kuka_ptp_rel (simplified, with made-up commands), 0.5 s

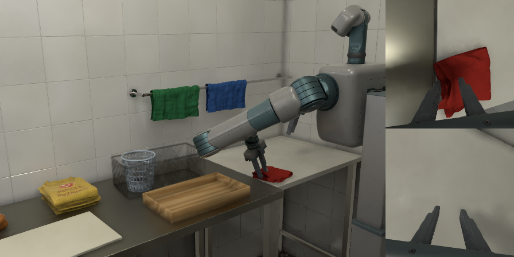R joints 77 53 -86 99 75 -71 24, 673 -322 159, 25 10 -96, 39 -92 1, 46. L joints 54 36 -80 112 64 -66 87, 505 43 35, 3 -41 -91, 25 -88 40, 40. Torso joints 885. Base. Camera -841 1286 710, 83 -51 -24, -53 -85 -2

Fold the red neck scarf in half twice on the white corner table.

R: PTP_REL {A1 0.02, A2 -0.05, A3 0.02, A4 0.02, A5 0.00, A6 -0.06, A7 0.07}
L: PTP_REL {A1 -0.01, A2 0.12, A3 0.03, A4 0.03, A5 0.06, A6 0.02, A7 -0.10}
